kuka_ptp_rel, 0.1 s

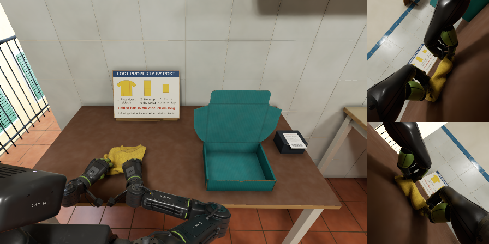R joints 48 40 -73 128 -12 -67 54, 495 -61 837, 66 0 -75, 66 47 59, 0, tips 20 46 122, 21 62 127, 4 56 126, -12 50 122, -27 52 109. L joints 61 40 -87 128 -13 -71 66, 494 57 836, 67 0 -74, -66 46 -59, 0, tips 14 -54 118, 23 -61 126, 4 -58 126, -13 -51 122, -27 -53 109. Torso joints 295. Base. Camera -121 -309 1572, 80 2 -60, 2 -100 -1

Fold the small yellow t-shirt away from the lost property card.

R: PTP_REL {A1 -0.08, A2 0.10, A3 0.01, A4 0.29, A5 0.23, A6 -0.22, A7 -0.04}
L: PTP_REL {A1 -0.08, A2 0.08, A3 0.01, A4 0.36, A5 0.22, A6 -0.28, A7 -0.10}
